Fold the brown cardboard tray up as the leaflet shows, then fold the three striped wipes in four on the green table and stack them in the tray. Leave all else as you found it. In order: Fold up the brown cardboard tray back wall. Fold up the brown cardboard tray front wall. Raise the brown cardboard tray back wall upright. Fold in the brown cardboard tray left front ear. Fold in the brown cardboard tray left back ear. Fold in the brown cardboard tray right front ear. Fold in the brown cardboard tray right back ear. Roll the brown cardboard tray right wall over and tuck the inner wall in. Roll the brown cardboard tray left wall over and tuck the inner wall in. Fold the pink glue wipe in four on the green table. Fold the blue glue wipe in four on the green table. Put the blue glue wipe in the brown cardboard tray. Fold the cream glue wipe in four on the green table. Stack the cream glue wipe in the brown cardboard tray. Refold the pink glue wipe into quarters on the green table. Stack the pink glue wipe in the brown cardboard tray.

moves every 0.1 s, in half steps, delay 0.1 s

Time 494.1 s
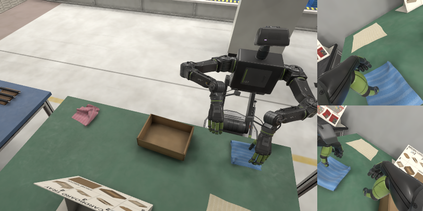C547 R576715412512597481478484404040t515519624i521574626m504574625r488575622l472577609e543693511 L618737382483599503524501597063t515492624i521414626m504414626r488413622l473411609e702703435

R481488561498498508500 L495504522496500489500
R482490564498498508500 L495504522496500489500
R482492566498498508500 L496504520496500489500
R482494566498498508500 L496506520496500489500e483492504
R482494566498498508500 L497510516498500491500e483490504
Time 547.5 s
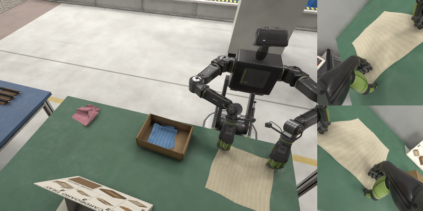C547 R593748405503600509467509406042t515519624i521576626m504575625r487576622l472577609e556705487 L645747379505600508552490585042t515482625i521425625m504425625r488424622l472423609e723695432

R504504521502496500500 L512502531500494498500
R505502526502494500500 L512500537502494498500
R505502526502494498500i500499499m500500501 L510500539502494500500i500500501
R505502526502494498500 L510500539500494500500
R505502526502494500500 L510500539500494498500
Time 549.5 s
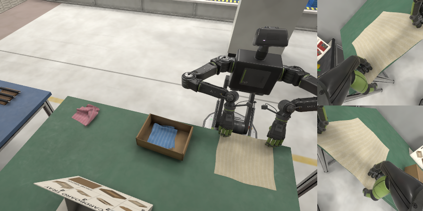C547 R598748429502599510481510402042t515519624i521575626m504576625r487576622l472577609e545706499 L655747412504600509540491591042t515482625i521424625m504425625r488424622l472423609e740692437

R502500509 L503500507
hold
Li500501501
hold
R500496502496502501500t500496500i500505499m500504500r500504500l500504500 L502496502498498502500t500504500i500496501m500496500r500496500l500496500
R502486502489502502500 L501488504491498504500i500495500
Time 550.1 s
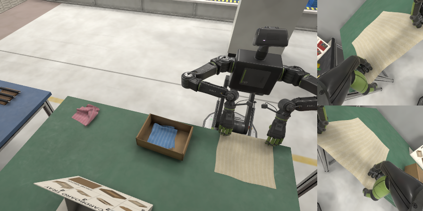C547 R599748431502599510481510402042t515519624i521575626m504576625r487576622l472578609e545706500 L656747413504600509540490591042t515482625i521425626m504424625r488424622l472422609e740691437

R501476504481504502500i500504500 L503478505484498509500i500495500
R501472506473504502500 L505474505477496513500i500499499
R500476508469504502500 L505478505472496516500
R500482508467504501500i500499500 L505482505471498518500
R500486508467502501500 L507488506473500519500
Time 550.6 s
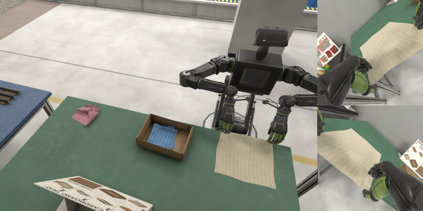C547 R599743431500599488477488403050t515515624i521580625m504580625r487579622l472581609e542706504 L656742413493599489537513592050t515485625i521421625m504421625r488420622l472419609e745692439

R500488508467502501500 L507488506473500519500e528514510
R500486508467504501500 L507490506473498519500e521514509
R500486508467504501500 L505488505473498519500
R500488508467502501500 L505490505473500519500
R499488506467502499500e494518519 L507490506471500518500
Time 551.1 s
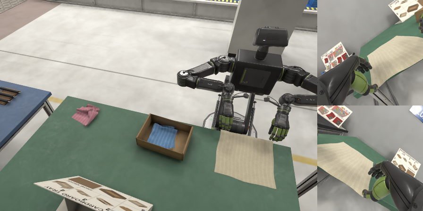C547 R599739432498591458475458413050t515515624i521579625m504580625r487579622l472581609e539711510 L657739413476591465531541586050t515486625i521421625m504421625r488420622l472419609e752696441

R502492511467502501500 L509492508472498516500
R503498515466502505500 L507498514470500514500
R506504520468500507500 L506504520468500514500
R508508522467500509500 L508508522469500512500e497536495
R507510524467500509500 L507510524469500512500
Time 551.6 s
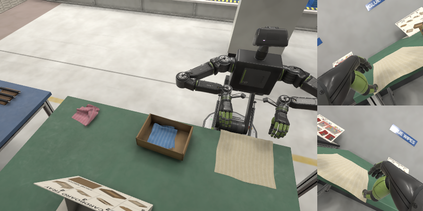C547 R600738434494573432476433430050t515515624i521579625m504580625r487579622l472581609e538718515 L659738416464573442523567570050t515486625i521421625m504421625r488420622l472419609e755706442

R507510524467500509500 L507510524469500512500
R507512524469500512500e506536511 L507512524469500512500
R509512524469500512500e509534508 L507512524467500509500
R508520520467500509500e510540508 L506520520467500509500
R505534515467500509500e512544509 L505532515469500512500e492564509
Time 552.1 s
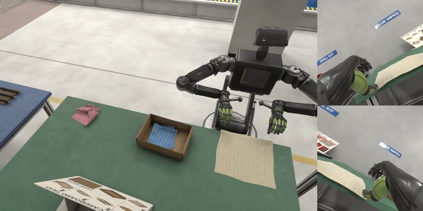C547 R601741440488549414484413453050t515515624i521579625m504580625r487580622l472581609e539729518 L660741421458549424516587547050t515486625i521421625m504421625r488420622l472419609e753717441

R504542511467500511500 L504540511469500512500e495572515
R504544509467500511500 L504546511467500511500e494574519
R502538502469500510500 L501540504467500511500e494564519
R497526493469500510500 L497526493469500512500e492550517
R497516487471500510500 L495516487472500508500e490534510
